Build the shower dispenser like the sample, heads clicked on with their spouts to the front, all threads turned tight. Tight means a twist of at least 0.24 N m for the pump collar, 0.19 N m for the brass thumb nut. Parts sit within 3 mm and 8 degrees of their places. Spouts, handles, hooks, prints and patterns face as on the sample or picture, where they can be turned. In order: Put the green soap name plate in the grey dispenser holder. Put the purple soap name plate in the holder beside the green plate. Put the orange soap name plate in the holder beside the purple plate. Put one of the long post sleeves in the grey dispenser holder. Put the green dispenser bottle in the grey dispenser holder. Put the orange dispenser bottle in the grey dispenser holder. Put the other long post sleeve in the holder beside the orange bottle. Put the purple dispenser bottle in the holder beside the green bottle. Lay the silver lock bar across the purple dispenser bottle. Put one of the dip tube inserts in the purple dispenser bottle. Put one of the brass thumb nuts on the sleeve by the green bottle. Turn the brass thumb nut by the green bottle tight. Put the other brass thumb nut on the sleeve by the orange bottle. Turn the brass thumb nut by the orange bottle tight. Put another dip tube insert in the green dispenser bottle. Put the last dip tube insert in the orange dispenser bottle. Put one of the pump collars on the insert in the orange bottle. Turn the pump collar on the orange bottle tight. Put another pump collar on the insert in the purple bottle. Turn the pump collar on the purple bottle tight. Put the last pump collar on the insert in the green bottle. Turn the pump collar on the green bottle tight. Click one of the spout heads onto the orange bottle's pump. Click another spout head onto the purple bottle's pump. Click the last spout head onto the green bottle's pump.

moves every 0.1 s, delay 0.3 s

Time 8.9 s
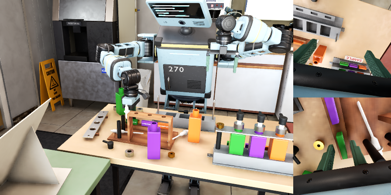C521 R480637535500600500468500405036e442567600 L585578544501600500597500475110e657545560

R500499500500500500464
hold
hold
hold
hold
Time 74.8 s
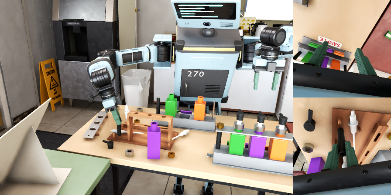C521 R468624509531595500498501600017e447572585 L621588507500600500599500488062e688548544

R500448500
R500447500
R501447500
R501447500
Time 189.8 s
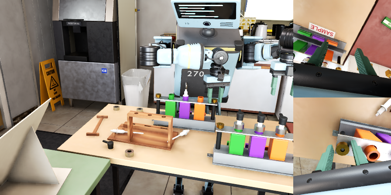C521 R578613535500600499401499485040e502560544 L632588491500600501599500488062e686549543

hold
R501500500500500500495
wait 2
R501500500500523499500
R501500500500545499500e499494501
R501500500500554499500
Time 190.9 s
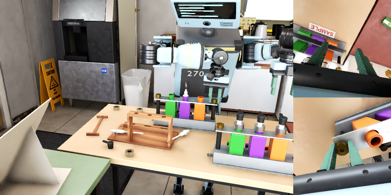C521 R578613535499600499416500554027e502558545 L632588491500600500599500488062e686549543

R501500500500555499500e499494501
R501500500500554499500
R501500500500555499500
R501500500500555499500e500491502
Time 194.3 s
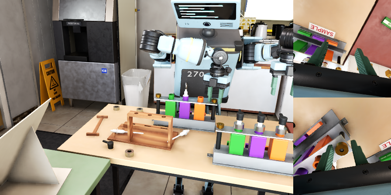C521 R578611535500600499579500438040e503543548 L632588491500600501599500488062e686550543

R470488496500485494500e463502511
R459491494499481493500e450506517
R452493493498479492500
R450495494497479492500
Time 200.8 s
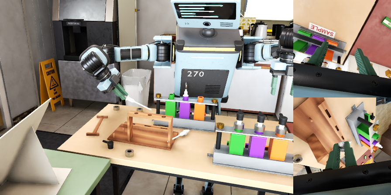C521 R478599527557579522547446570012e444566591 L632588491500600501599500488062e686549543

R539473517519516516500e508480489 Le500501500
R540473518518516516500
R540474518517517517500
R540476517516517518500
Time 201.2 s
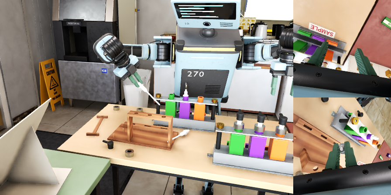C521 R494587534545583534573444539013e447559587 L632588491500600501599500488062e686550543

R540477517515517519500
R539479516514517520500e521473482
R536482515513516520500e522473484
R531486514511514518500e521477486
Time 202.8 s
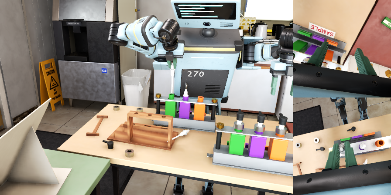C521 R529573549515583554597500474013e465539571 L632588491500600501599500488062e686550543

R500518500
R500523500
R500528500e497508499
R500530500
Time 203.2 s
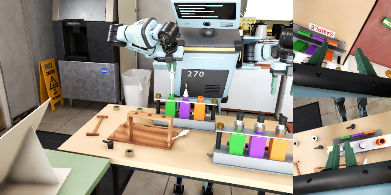C521 R529579549515584552597499474013e463541571 L632588491500600501599500488062e686550543

R500528500
R500526500
R500519500
R500513500
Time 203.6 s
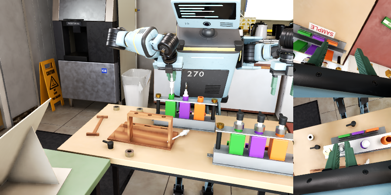C521 R529591549515584553597499474013e462545570 L632588491500600500599500488062e686550543

R500509500
R500508500
R500507500
R499506499
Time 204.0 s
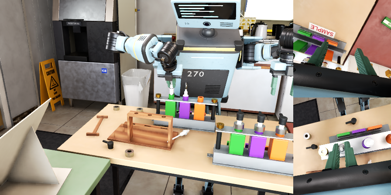C521 R529598549515584552597499474013e462549569 L632588491500600501599500488062e686550543

R499504499
hold
hold
hold
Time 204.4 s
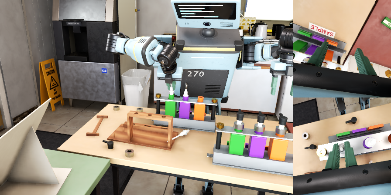C521 R529600549515584553597499474013e461550569 L632588491500600500599500488062e686550543

R500502499
R500506500
R500509500
R500509500
R500508500
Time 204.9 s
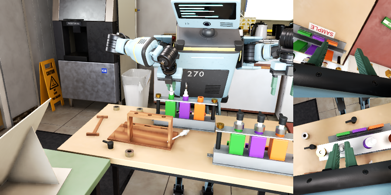C521 R529601549515584553597499474013e461550569 L632588491500600500599500488062e686550543

R499505499
R499503499
hold
hold
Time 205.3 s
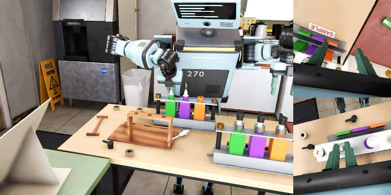C521 R529605549515584553597499474013e461552569 L632588491500600501599500488062e686550543

R500501499500500501514
hold
hold
hold
hold
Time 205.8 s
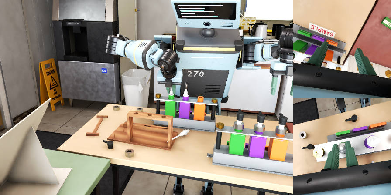C521 R529605549514584553597500474027e461552568 L632588491500600501599500488062e686550543

hold
hold
R499496498 L499496500500498500463
R497491495e501494501 L498493501500494500500
R492487490498500500500e500491503 L491494503500488500500
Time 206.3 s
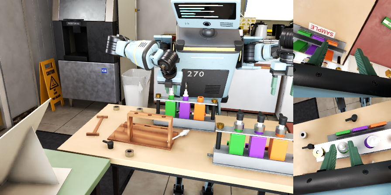C521 R529605549514584553597500474027e462552568 L632588491500600501599500488062e686550543

R485486485495500501500 L482498506501482500500
R474487481490500503500 L472504510501476501500
R464489478487500504500 L465511513502470501500
R459488476485500504500 L459516515502467500500
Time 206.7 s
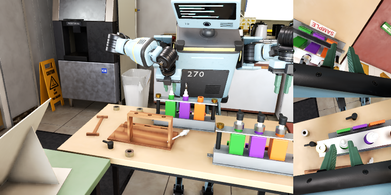C521 R525600545514586550597500474027e461549570 L628586492500600501600500505025e684548542

R456487474484500505500e486493521 L455520516502465500500
R456487473483500505500 L454522516502464500500e476501490
R458488475484500505500 L455522516502465500500e473500490
R462489477486500504500 L455522516502466500500e471502490
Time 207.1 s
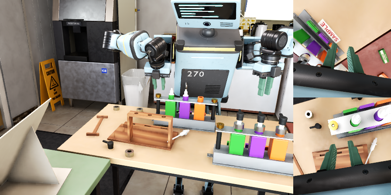C521 R508595535508595530596500474027e455547578 L611593498499600503587499550025e676549538

R467490480487500504500 L456524516503466500500e471504491
R473492484489500503500 L456524515503466500500
R480493488492500503500 L456524515502466499500
R486495492495500502500 L456524516502466499500
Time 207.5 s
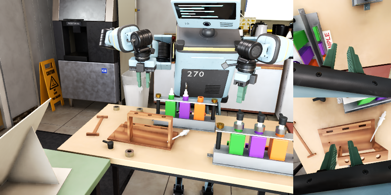C521 R492590525503600509596500474027e451546585 L592603506497600506551497586025e664550534

R492497495497500501500 L456525516503466499500
R497499497 L457526515503467499500
R499500499 L458527515503467499500
L461526514503468499500
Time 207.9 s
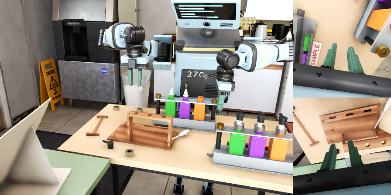C521 R485587521500600500596500474027e449547587 L573613512496600508503492600025e649553531

L465525512503470498500
L470523510502474498500e469509503
L476520509502478499500e476508503
L483518506502483499500e484508503
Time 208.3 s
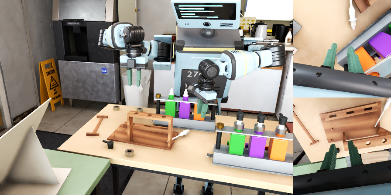C521 R485587521500600500596500474027e449547587 L556625519494599510457488589025e633558531

L489516504501487499500
L494513502500492500500
L498508501500496500500
L500504500
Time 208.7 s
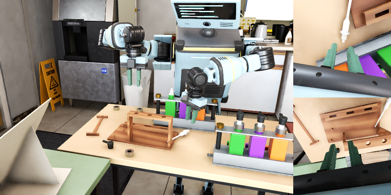C521 R485587521500600500596500474027e449546588 L547633522494599511434487574025e625562532

hold
hold
hold
L500503501
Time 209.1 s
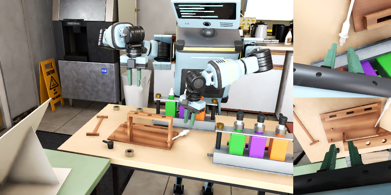C521 R485587521500600500596500474027e449546588 L547635522493599511431487572025e624563532

L499508501500500501500
L499514501
L499518502499500501500
L498518502
L498515502
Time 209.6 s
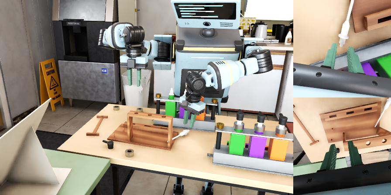C521 R485587521500600500596500474027e449546588 L547638522492599511432487572025e624565532

L499511501
L499507501
hold
L500501500
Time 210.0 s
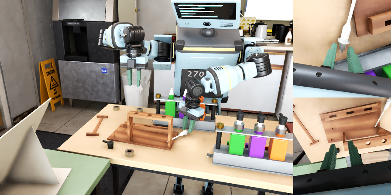C521 R485587521500600500596500474027e449546588 L546645523492599510432487572025e623568532

hold
hold
L500500500500500500475
hold
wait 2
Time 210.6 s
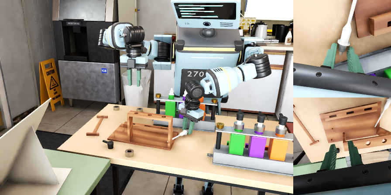C521 R485587521500600500596500474027e449546588 L546646523492599510432487572025e623569532

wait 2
L499496499500501500500
L498491499500502500500
L502485500502504498500
L507481501504505496500
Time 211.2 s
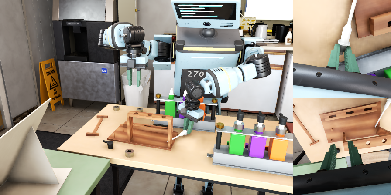C521 R485587521500600500596500474027e449546588 L546646523492599510432487572013e623569532

L512477502505506494500
L516475503506505493500
L515474504508502494500
L511470503510497497500
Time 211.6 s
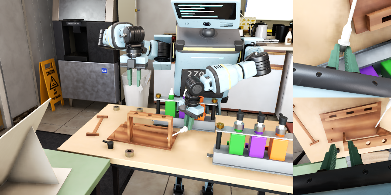C521 R485587521500600500596500474027e449546588 L547639523496599514436487576013e623565533

L505462504513488501500
L500453505517479504500
L498448505521474505500
L498446506523473505500e519492497
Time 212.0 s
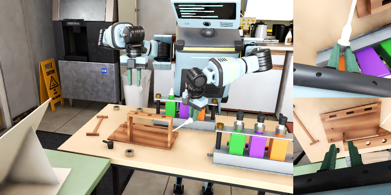C521 R485587521500600500596500474027e449546588 L553626525502596527434481573013e626561532

L499447507525474503500e519494498
L500447508527475501500e520496499
L502449509529476500500
L504453510530478499500
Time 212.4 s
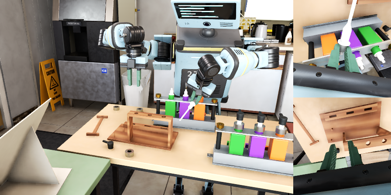C521 R485587521500600500596500474027e449547587 L552604527481583552415459534013e634558531

L507458512531480497500
L510463514532482496500
L512471516533484496500
L514478516533487496500
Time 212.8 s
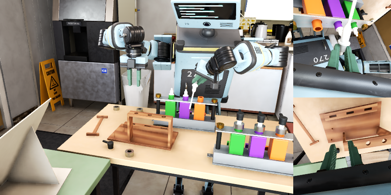C521 R485587521500600500596500474027e449547588 L554582531460557572411457485013e644558530

L513485514531490496500
L511490511527493496500
L507498507522495497500
L504504504516497498500
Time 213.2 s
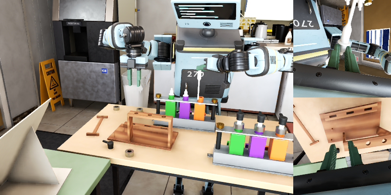C521 R485587521500600500596500474027e449547588 L559570538445522581416479449013e658566530

L502508502509499499500e504509501
L501508501503500500500
R500500500
L500502500
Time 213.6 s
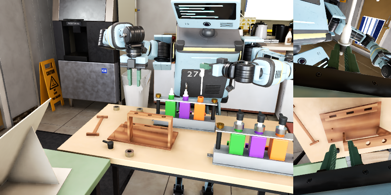C521 R485587521500600500596500474027e449547588 L562570541441501580420500441013e664572532

hold
hold
L499504501
L499508501
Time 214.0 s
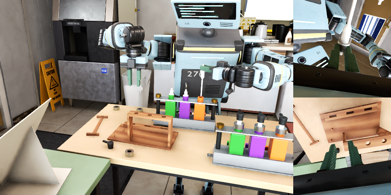C521 R485587521500600500596500474027e449546587 L562572541441500580420500441013e664573532

L499511501
L500513500
L500519500
L500524500
L500528500
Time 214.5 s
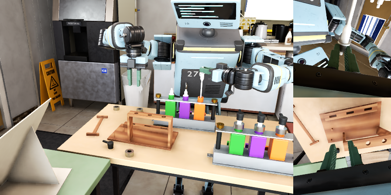C521 R485587521500600500596500474027e449546587 L562575541441500580420500441013e664575532

L500529500
L500528500
L500524500
L500517500
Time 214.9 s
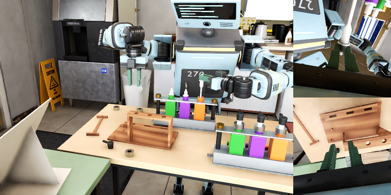C521 R485587521500600500596500474027e449546587 L562586541441500580420500441013e663581532

L500512500
L500509500
L500508500
L500507500
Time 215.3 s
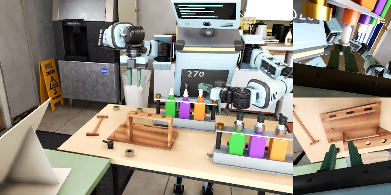C521 R485587521500600500596500474027e449546587 L562595541441500580420500441013e662585533

L500506500
hold
hold
hold
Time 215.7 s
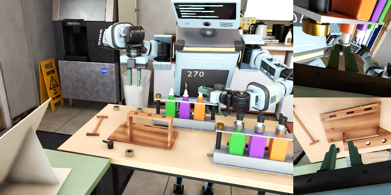C521 R485587521500600500596500474027e449546587 L562598541441500580420500441013e662587533

L500503500
L500506500
L500508500
L500509500
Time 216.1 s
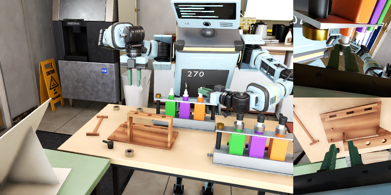C521 R485587521500600500596500474027e449546587 L562599541441500580420500441013e662587533

L500508501
L500506501
L500503500
hold
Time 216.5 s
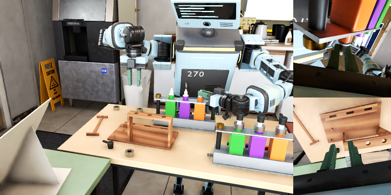C521 R485587521500600500596500474027e449546587 L562603541441500580420500441013e661589533

hold
L500502500500500500514
hold
hold
hold
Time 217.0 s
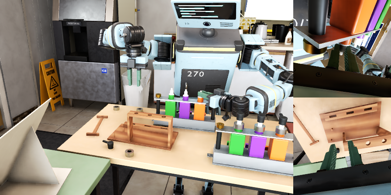C521 R485587521500600500596500474027e449546587 L562603541441499580420500441015e661590534

hold
hold
R500496499500498500534 L503500495
R500493498500496500500 L508500490499500499500
R500495491500492500500 L513498485493500495500
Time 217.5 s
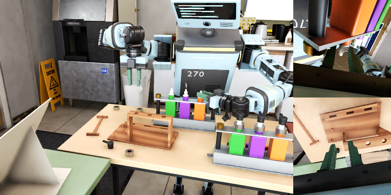C521 R485587521500600500596500474027e449546587 L562603541441499580420500441027e661590534

R499501483500487500500 L518496482487500490500e510469496
R498511474500482500500 L524493476480500485500e512454496
R497521467499480500500 L529492471475500481500
R497528463499479500500 L533490466471500478500
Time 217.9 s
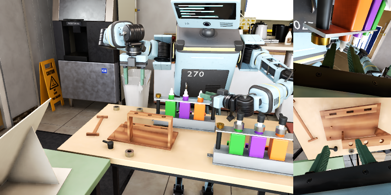C521 R485586517500600500599500486061e451546585 L567603535441512580420500441027e664583533

R496531462500479500500 L536490464470500477500
R496533462500479500500e520511472 L537488462469500476500
R497534463499479501500 L538487462469500476500
R497535464499480501500 L536486463470501477500
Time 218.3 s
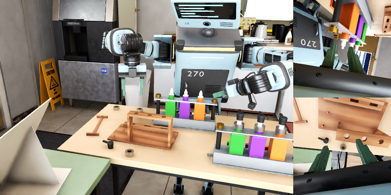C521 R483596502500600500599500516061e457550574 L581599521452559565420500441027e668560533

R497537466499480500500 L534487465472501479500
R497539468499480500500 L530489469476500482500
R498539473499481500500 L525490474480500485500
R498537479500484500500 L520491480484500487500
